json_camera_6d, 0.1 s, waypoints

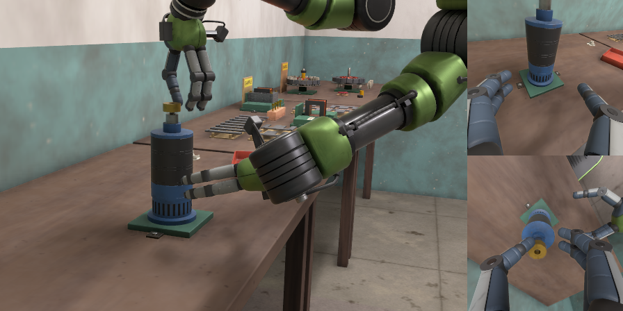R -83 -97 981, 1 98 19, 62 15 -77, 36, tips 0 -25 145, 12 28 147, -12 28 146. L -23 42 929, -63 16 76, 75 -13 65, 105, tips 0 62 146, 12 -60 147, -12 -60 147. Base. Camera 357, 2 -97 -23
{"right": {"position": [-0.083, -0.097, 0.981], "rotation": [0.782, -0.126, 0.611, 0.623, 0.148, -0.768], "gripper": 0.036, "thumb": [0.000, -0.025, 0.145], "index": [0.012, 0.028, 0.147], "middle": [-0.012, 0.028, 0.146]}, "left": {"position": [-0.023, 0.042, 0.929], "rotation": [-0.204, -0.978, 0.036, 0.747, -0.131, 0.652], "gripper": 0.105, "thumb": [0.000, 0.062, 0.146], "index": [0.012, -0.060, 0.147], "middle": [-0.012, -0.060, 0.147]}, "base": [0.000, 0.000, 0.000]}

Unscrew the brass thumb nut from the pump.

{"right": {"position": [-0.110, -0.097, 0.982], "rotation": [0.782, -0.119, 0.612, 0.623, 0.147, -0.768], "gripper": 0.044, "thumb": [0.000, -0.033, 0.146], "index": [0.012, 0.028, 0.147], "middle": [-0.012, 0.029, 0.146]}, "left": {"position": [-0.026, 0.043, 0.928], "rotation": [-0.199, -0.979, 0.038, 0.749, -0.127, 0.650], "gripper": 0.105, "thumb": [0.000, 0.061, 0.146], "index": [0.012, -0.060, 0.147], "middle": [-0.012, -0.060, 0.147]}, "base": [0.000, 0.001, 0.001]}
